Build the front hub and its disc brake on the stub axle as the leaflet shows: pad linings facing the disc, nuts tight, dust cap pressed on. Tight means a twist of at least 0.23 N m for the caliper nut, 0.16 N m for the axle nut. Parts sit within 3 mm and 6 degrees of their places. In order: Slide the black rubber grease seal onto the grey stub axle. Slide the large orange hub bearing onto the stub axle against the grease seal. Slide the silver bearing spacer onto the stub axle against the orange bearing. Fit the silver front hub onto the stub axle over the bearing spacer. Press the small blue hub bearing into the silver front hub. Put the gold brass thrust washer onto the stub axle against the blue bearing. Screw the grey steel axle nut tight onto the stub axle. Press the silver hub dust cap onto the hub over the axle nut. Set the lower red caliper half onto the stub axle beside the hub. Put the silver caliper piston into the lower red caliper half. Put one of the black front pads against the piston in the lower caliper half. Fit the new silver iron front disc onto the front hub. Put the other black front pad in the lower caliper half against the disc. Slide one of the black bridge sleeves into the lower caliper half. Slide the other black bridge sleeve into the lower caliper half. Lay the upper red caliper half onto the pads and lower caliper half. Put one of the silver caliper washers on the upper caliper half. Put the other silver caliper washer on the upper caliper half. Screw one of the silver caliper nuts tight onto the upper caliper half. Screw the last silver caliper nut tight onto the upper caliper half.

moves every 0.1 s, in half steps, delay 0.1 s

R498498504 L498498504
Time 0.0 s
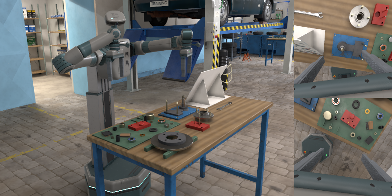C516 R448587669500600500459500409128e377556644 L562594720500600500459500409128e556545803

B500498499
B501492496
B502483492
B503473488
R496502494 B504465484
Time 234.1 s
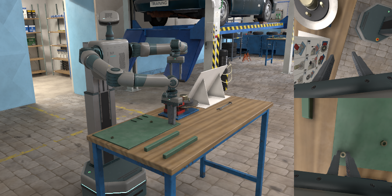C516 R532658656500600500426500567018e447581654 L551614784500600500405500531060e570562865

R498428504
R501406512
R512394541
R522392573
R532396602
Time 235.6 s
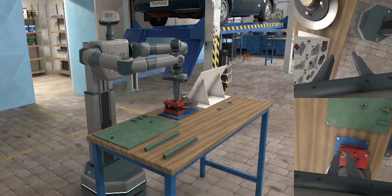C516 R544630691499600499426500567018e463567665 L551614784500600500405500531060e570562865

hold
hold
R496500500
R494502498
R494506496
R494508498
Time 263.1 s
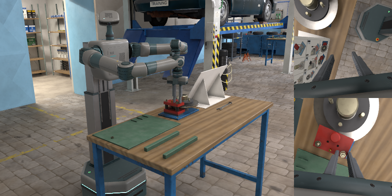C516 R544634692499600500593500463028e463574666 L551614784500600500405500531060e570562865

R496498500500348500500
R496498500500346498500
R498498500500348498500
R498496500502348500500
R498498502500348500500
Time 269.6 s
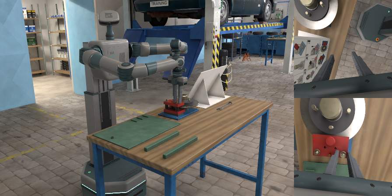C516 R544635692499600500574500433028e463576667 L551614785500600500405500531060e570562866

R496498498500356498500
R496498498500350500500
R496498500500348500500
R498498500500348500500
R498498500500348500500
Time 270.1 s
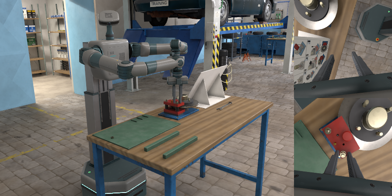C516 R544635692500600500597500524028e463573666 L551614784500600500405500531060e570561865

R496498500500348500500
R496496500502346500500
R496498502502346500500
R498498500502346500500
R498498500500348500500
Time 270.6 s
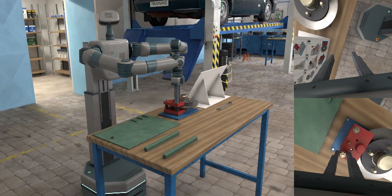C516 R544635692500600500528500596028e463570665 L551614784500600500405500531060e570561865

R498498500500348498500
R496498500500348498500
R496498500500348500500
R496496500500348500500
R498498502500348500500
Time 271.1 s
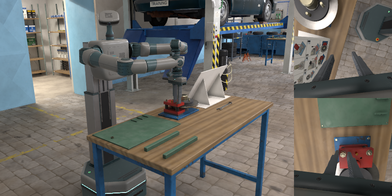C516 R544635691500600500432500573028e463568665 L551614784500600500405500531060e570561865

R498498502500348500500
R496498500500346500500
R496498500500346500500
R496498500500348500500
R498498500500348500500
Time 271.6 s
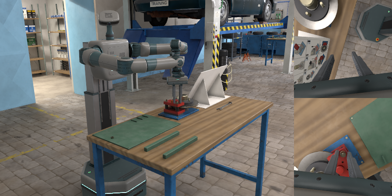C516 R544635692500600500402500478028e463566664 L551614784500600500405500531060e570561865

R498498500500348500500
R498498500500352500500
R496498500500388500500
R496498500500434500500
hold
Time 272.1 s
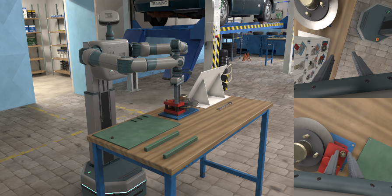C516 R544635692500600500460500408028e463565664 L551614784500600500405500531060e570561865

hold
hold
hold
R498498500500504500481
R498498500500512500500
R496498502500550500500
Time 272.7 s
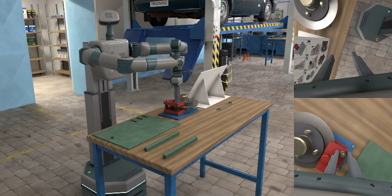C516 R544635691500600500466500406026e463565664 L551614784500600500405500531060e570561865

R498498502500594500500
R498498502500628500500
R498498502500644500500
R498498502500650500500
R498498502500652500500
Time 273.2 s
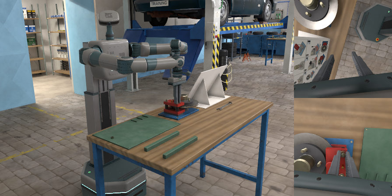C516 R544635691500600500414500449016e463566665 L551614784500600500405500531060e570561865

R498498502500652500500
R498498502500652500500
R498498502500652500500e506516506
R498498502500652500500
R498498502500654500500
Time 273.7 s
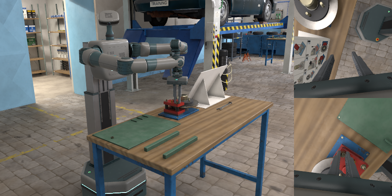C516 R544635691500600500408500538016e463567665 L551614784500600500405500531060e570562865

R498498502500654500500
R498498502500654500500
R498498502500652500500
R498498502500652500500
R498498502498652500500
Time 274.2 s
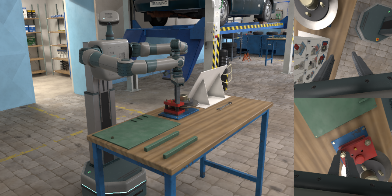C516 R544635691500600500497500600016e463569665 L551614784500600500405500531060e570562865

R498498502498652500500
R498498502498652500500
R498498502498652500500
R498498502498652500500
R498498502500652500500
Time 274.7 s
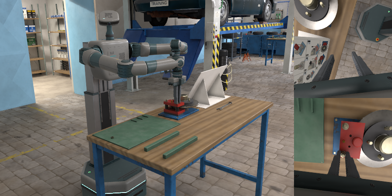C516 R544635691500600500584500554016e463571665 L551614784500600500405500531060e570562865

R498498502500654500500
R498498502500654500500e504522508
R498498502500652500500
R498498502500648500500
R498498502500610500500
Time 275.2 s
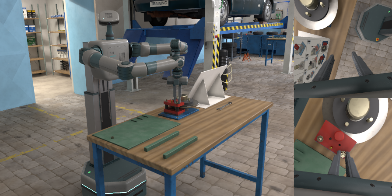C516 R544635691499600500593501464016e463574666 L551614784500600500405500531060e570561865

R498498502500566500500
hold
hold
hold
hold
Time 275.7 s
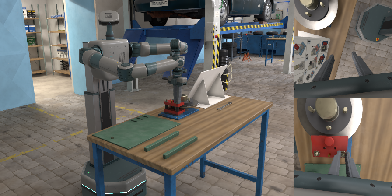C516 R544635691499600500565501424016e463576666 L551614784500600500405500531060e570561865

R496496502500496498515
R496496502500486498512
R496498500500448500500
R496498498500406500500
R496498498500372500500
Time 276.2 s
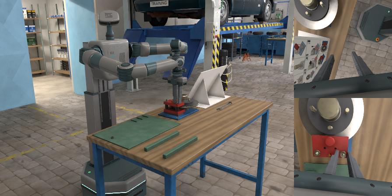C516 R544635692500600500570500429028e463576666 L551614785500600500405500531060e570561866

R498498498500356500500
R498498500500350498500
R498498500500348498500
R496498500500348498500
R496498500500348500500
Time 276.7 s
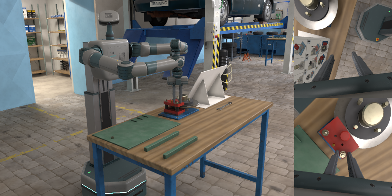C516 R544635692500600500599500514028e463573666 L551614784500600500405500531060e570561865

R496498500500348500500
R498496502500348500500
R498498500500346500500
R498498500500346500500
R498498500500346500500
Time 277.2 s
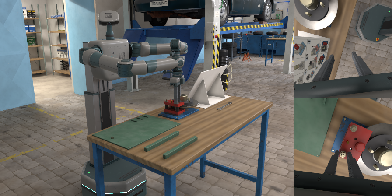C516 R544635692500600500538500592028e463570665 L551614784500600500405500531060e570561865

R496498500502348500500
R496496500502348500500
R496496500502348500500
R498498500500348498500
R496498500500348498500
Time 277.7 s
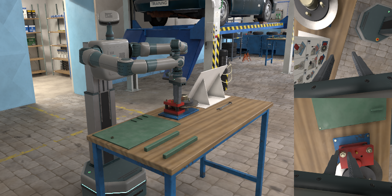C516 R544635691500600500440500580028e463568665 L551614784500600500405500531060e570561865

R496498500500348500500
R496498500500348500500
R498498502500348500500
R498498502500346500500
R498498500500346500500
